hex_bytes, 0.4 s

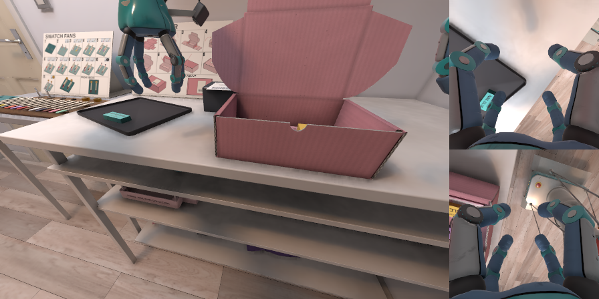R 210 16 109, 0 100 0, -67 0 -75, 46, tips 0 -30 123, 30 0 123, 0 29 123, -30 0 123. L -126 48 319, -1 100 -1, 82 0 -57, 75, tips 0 44 123, 44 0 123, 0 -44 123, -45 0 123. Base. Head 12 32. Camera 955, 0 54 84, 100 0 0

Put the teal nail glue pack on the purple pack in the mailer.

800800800800800800A2C80080080080080080080080080080080080076732F8AB7F37EE18267B800800800800800800800800800800800800800800800800800
